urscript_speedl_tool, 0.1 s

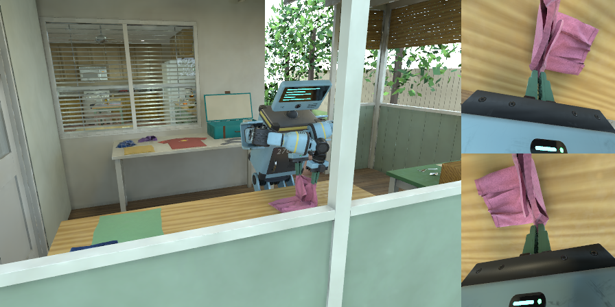R 441 590 1546, -10 99 11, 91 4 41, 4. L 384 584 1673, 2 99 -14, -91 -4 -41, 4. Base. Camera 1547, 0 26 96, 100 2 0

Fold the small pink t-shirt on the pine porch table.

speedl(in_tool([0.000, 0.000, 0.000, 0.00, 0.00, 0.00]), a=5) # right
rq_move(255) # right
speedl(in_tool([0.000, 0.000, 0.000, 0.00, 0.00, 0.00]), a=5) # left
rq_move(255) # left
set_base([0.000, 0.000, 0.00])
